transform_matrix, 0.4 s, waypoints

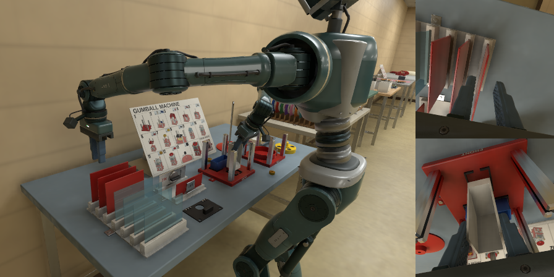R 319 -3 850, 44 0 -90, 1 100 0, 40. L 506 511 901, 1 -1 -100, 100 -1 1, 26. Base. Camera -232 909 1255, 58 -74 -33, -77 -63 6
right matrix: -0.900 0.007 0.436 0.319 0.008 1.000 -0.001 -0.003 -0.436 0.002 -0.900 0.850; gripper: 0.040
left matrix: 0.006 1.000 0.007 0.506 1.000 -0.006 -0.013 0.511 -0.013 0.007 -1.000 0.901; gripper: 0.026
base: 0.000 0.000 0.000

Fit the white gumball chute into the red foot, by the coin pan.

right matrix: -0.903 0.002 0.430 0.314 0.003 1.000 0.002 -0.002 -0.430 0.003 -0.903 0.844; gripper: 0.030
left matrix: 0.006 1.000 0.005 0.506 1.000 -0.006 -0.014 0.512 -0.014 0.005 -1.000 0.872
base: -0.001 0.000 0.000
